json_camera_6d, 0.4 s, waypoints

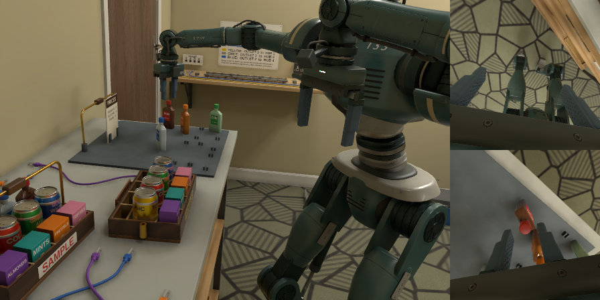R -211 -204 1503, -6 93 35, 69 -21 69, 36. L 184 -39 742, -6 93 35, -48 -34 81, 110. Base. Camera 1304, 6 -93 -35
{"right": {"position": [-0.211, -0.204, 1.503], "rotation": [-0.721, -0.283, 0.633, 0.691, -0.214, 0.691], "gripper": 0.036}, "left": {"position": [0.184, -0.039, 0.742], "rotation": [-0.874, 0.118, -0.471, -0.482, -0.337, 0.809], "gripper": 0.110}, "base": [0.000, 0.000, 0.000]}

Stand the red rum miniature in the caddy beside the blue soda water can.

{"right": {"position": [-0.212, -0.183, 1.511], "rotation": [-0.725, -0.282, 0.629, 0.686, -0.217, 0.694], "gripper": 0.031}, "left": {"position": [0.184, -0.039, 0.742], "rotation": [-0.874, 0.118, -0.472, -0.482, -0.337, 0.809], "gripper": 0.110}, "base": [0.000, 0.000, 0.000]}
